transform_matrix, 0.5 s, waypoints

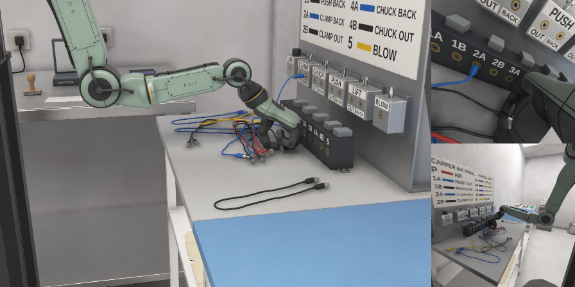R 639 -16 -4, 3 9 -100, 96 -26 0, 0, tips 22 41 128, 25 67 130, 8 53 82, -13 48 73. Base. Camera 219 -1326 477, 17 93 -32, 98 -18 -1
matrix: 0.262 0.965 0.029 0.639 0.960 -0.264 0.088 -0.016 0.093 0.004 -0.996 -0.004; gripper: 0.000; thumb: 0.022 0.041 0.128; index: 0.025 0.067 0.130; middle: 0.008 0.053 0.082; ring: -0.013 0.048 0.073
base: 0.000 0.000 0.000

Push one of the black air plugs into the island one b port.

matrix: 0.367 0.930 0.037 0.632 0.926 -0.369 0.085 -0.006 0.093 0.003 -0.996 0.011; thumb: 0.025 0.064 0.116; index: 0.029 0.047 0.117; middle: 0.008 0.054 0.078; ring: -0.013 0.050 0.069
base: 0.000 0.000 0.001
